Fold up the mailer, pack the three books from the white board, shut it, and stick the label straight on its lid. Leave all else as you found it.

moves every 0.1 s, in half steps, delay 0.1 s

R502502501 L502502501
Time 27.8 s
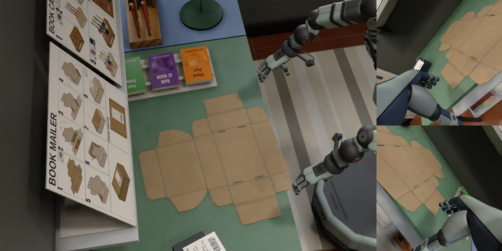C556 R554881555500600501402500479081t513490603i518589604m503590605r489590602e621788540 L570879443500600500598500522081t513510603i518411604m503411605r489410602e643802412

R502496501 L502496501
R501482503e504480500 L502482501e502480501
R501466503e502462501 L502464504e502462501
R502456504e504454500 L502454504e502452504
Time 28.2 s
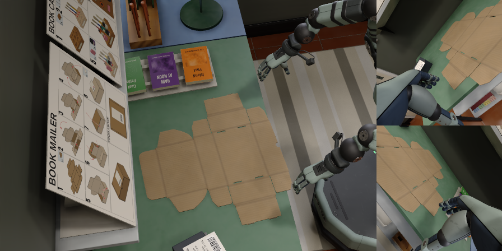C556 R553876555500600501402500479081t513490603i518589604m503590605r489590602e622784540 L570875443500600500598500522081t513510603i518411604m503411605r489410602e644798412

R503454502e510454499 L502452504e505452503
R502456501e507456500 L502456501e503454502
R502466501e498458499 L502466501e497458501
R501484503e493472500 L502484501e496472500
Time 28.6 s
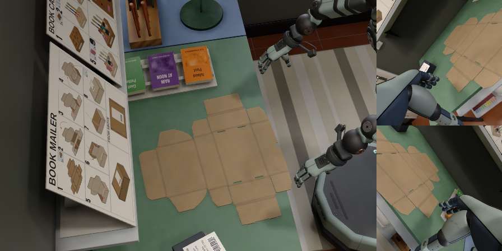C556 R554868555500600501402500479081t513490603i518589604m503590605r489590602e623776540 L571866443500600500598500522081t513510603i518411604m503411605r489410602e644791412

R501498503
hold
R502502501
hold
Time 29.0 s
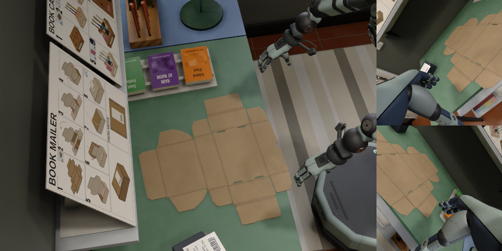C556 R554867555500600501402500479081t513490603i518589604m503590605r489590602e621773540 L570865443500600500598500522081t513510603i518411604m503411605r489410602e643788412

hold
B506497500
B517492500
B530485499
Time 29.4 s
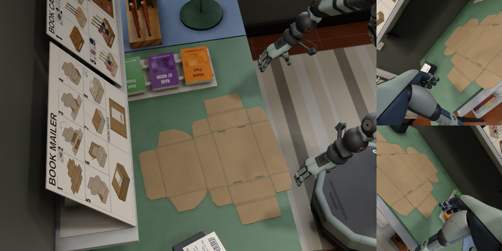C556 R552866555499600501402499479081t513490603i518589604m503590605r489590602e618773541 L569864444499600500598501522081t513510603i518411604m503411605r489410602e640788413

B540481499
B545479499
B542480499
L506500499 B534484499
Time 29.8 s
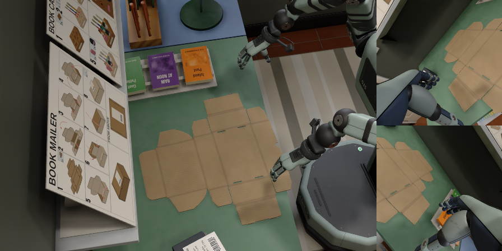C556 R530867561500600501402500480081t513490603i518589604m503590605r489590602e599773545 L547865449501600500598499522081t513510603i518411604m503411605r489410602e620788417

B521490500
hold
hold
hold
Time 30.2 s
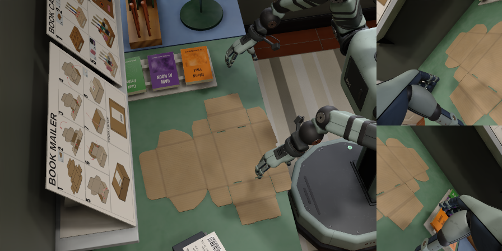C556 R526866563500600501402500480081t513490603i518589604m503590605r489590602e594773547 L542864451500600500598500522081t513510603i518411604m503411605r489410602e615788419

hold
hold
hold
hold
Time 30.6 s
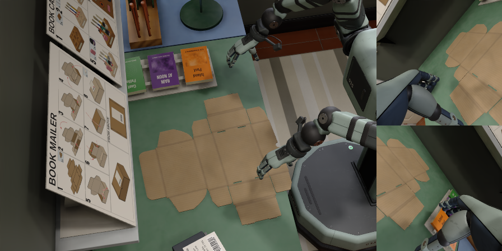C556 R525867562500600501402500480081t513490603i518589604m503590605r489590602e593773547 L542865451500600500598500522081t513510603i518411604m503411605r489410602e615788419

hold
hold
hold
hold
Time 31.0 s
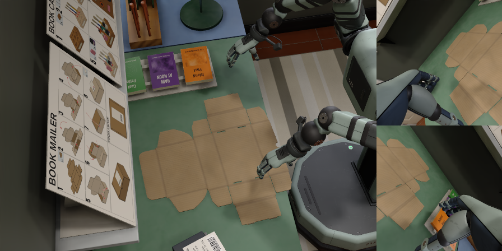C556 R526866562500600501402500480081t513490603i518589604m503590605r489590602e594773547 L542865451500600500598500522081t513510603i518411604m503411605r489410602e615788419

Li499500500m500508500r500503501
Li497500500m500529494r500520500
Li496500500m501546476r501549484
Li496500500m502542464r502551462
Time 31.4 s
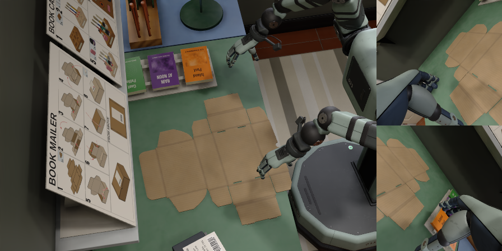C556 R526866562500600501402500480081t513490603i518589604m503590605r489590602e593773547 L542865451500600500598500522077t513510603i516411604m503430603r489423603e615788419

Lm503523467r502533458
Lm502506481
Lm500502492r501501489
Lm500501496r500500495
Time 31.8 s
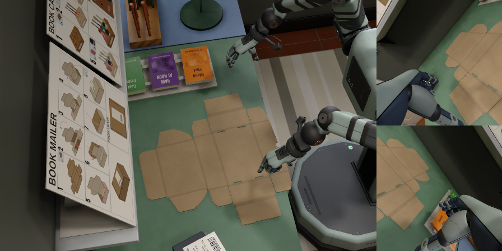C556 R526866562500600501402500480081t513490603i518589604m503590605r489590602e594773547 L542865451500600500598500522061t513511603i513412604m506463565r492467560e615788419

Lr500499496
Ri499500500m500492500r500497501
Ri497500500m500471494r500480500
Ri496500500m501454476r501451484
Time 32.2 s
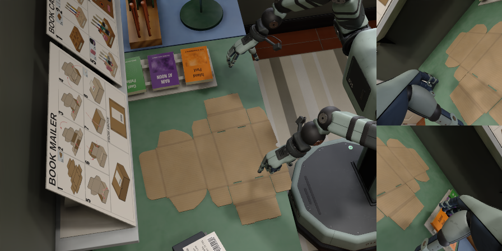C556 R526866562500600501402500480081t513490603i517589604m503585605r489588603e594773547 L542865451500600500598500522060t513511603i513412604m505464563r492466556e615788419

Ri496500500m502458464r502449462
Rm502477467r502467457
Rr501491472
Rm500498493r501499489
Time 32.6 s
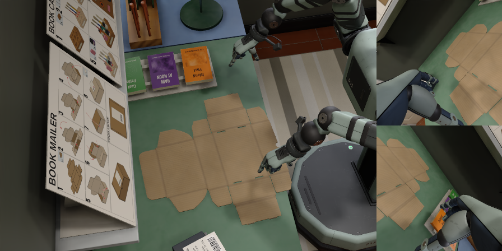C556 R526866562500600501402500480061t513490603i513588604m505537569r491533564e594773547 L542865451500600500598500522060t513511603i513412604m505464563r492466556e615788419

Rm500499496r500500495
R498504499500498500500t500502501i500497501m500500497r500500496 L499504502500502500500t500498501i500503501
R491514492496490502500t500505501i500494501 L491514499501510503500t500494501i500506501
R479524485495480504500t500508500i500491497 L480524497501520506500t500492501i500509497
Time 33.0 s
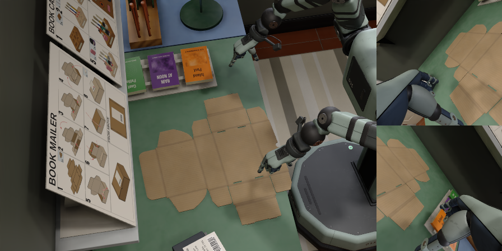C556 R525867562500600501402500478058t513490603i513586605m505537563r491533556e593773547 L542865451500600500598500520058t513510603i513414605m505464563r492466556e615788419

R469532478494472506500t500510496i500490492 L469532497503528507500t500490496i500510492
R464536475494468506500t500510494i500492489 L464538497505532508500t500491494i500508489
R463538472492466505500i500494488 L464540497504534509500i500506488
R463538472491464506500i500497494 L465538495504534509500t501499495i500503494
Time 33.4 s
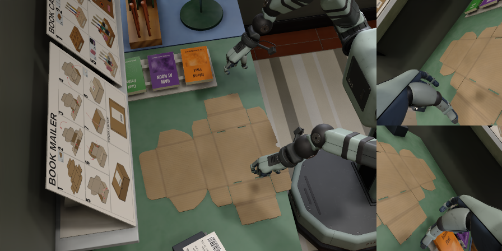C556 R517875556497600495411495455033t517509603i513571595m505537563r491533555e579777557 L534873450495600503600505496033t516492603i513429595m505464563r492466556e612798410

R465538474491466506500i500496496 L465536495504534509500i500504496
R465538474491466506500t499495491 L465538495504534509500t499504491
R465536474491468506500t499499488 L465540495504534509500t499500488
R462536474493468507500t499502493 L464538494504534509500
